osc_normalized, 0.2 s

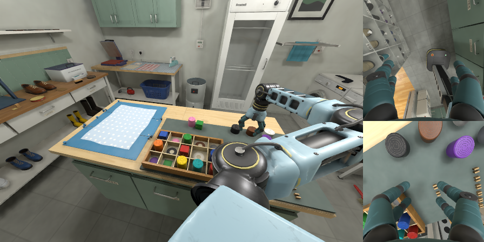R 51 -679 143, 1 1 -100, -100 9 -1, 52, tips 19 -34 131, 19 34 131, -19 34 131, -19 -34 131. L 382 285 339, 0 0 -100, 0 -100 0, 112, tips 19 66 131, 19 -66 131, -19 -66 131, -19 66 131. Base. Head -57 38. Camera 97 -74 584, 42 -66 -62, -84 -54 0

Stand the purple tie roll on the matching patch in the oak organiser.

[-0.252, -0.188, -0.043, 0.003, -0.001, -0.058, 0.06, 0.000, 0.000, 0.000, 0.000, 0.000, 0.000, 0.000, 0.000, 0.000, 0.000, 0.000, 0.000, 0.000, 0.000, 0.000, 0.000, 0.000, 0.000, -1.00, 0.000, 0.000, 0.000, 0.000, 0.000, 0.000, 0.000, 0.000, 0.000, 0.000, 0.000, 0.000, 0.000, 0.000, 0.000, 0.000, 0.000]
